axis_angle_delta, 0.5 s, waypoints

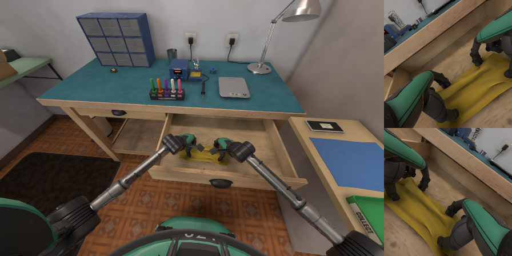R 468 -93 737, 0 14 -99, 99 16 3, 58, tips 15 10 124, 24 83 126, 7 83 125, -10 40 64, -21 39 58. L 479 46 737, 0 -14 -99, -98 17 -3, 59, tips 15 -9 124, 23 -83 125, 6 -83 125, -10 -39 65, -22 -40 58. Base. Head 5 44. Camera 120 7 1327, 65 6 -76, 9 -100 -1

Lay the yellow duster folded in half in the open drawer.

right position: -0.6 -0.1 -0.2; rotation: -0.54 0.84 0.11 0.1; gripper: 8.6; thumb: 0.0 -1.5 -0.1; index: 0.0 0.9 0.0; middle: -0.1 1.6 0.0; ring: 0.0 0.0 0.1; little: 0.0 0.0 0.1
left position: -0.6 0.1 -0.2; rotation: -0.02 1.00 0.03 0.1; gripper: 9.0; thumb: -0.1 1.7 -0.1; index: 0.0 -1.1 0.0; middle: 0.0 -1.6 0.0; ring: 0.0 -0.1 0.1; little: 0.1 0.1 0.1
base: 0.0 0.0 0.0
